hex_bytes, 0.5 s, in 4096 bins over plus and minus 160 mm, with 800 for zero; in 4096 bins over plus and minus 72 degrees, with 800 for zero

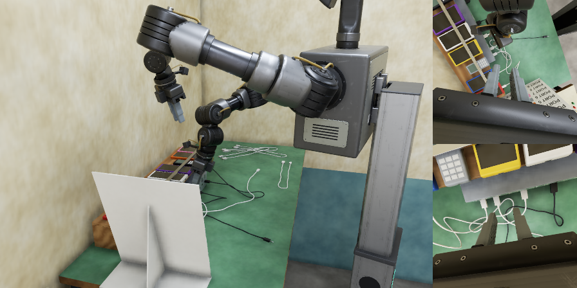R -83 599 1261, -29 95 9, 28 0 96, 30. L -126 310 1165, 26 95 18, 57 0 -82, 20. Base. Camera 732, 0 33 94, 100 0 0

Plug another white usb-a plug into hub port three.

4EBDD07447E57F5852BA6800800800800800800D20800800800
